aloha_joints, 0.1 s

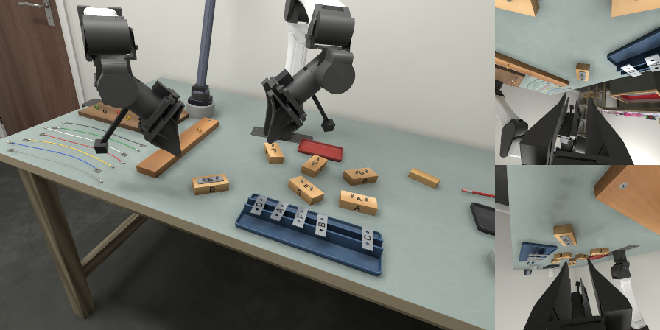R joints 37 58 30 83 42 -83, 415 86 97, -36 66 -66, -84 -53 -7, 32. L joints -15 -5 112 68 45 -83, 337 281 129, 25 -66 -71, 94 34 0, 36. Camera 928 323 420, -84 -12 -54, -20 98 9
[-0.260, -0.094, 1.959, 1.183, 0.789, -1.441, 0.48, 0.642, 1.009, 0.520, 1.455, 0.738, -1.451, 0.42]

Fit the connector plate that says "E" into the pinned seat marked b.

done
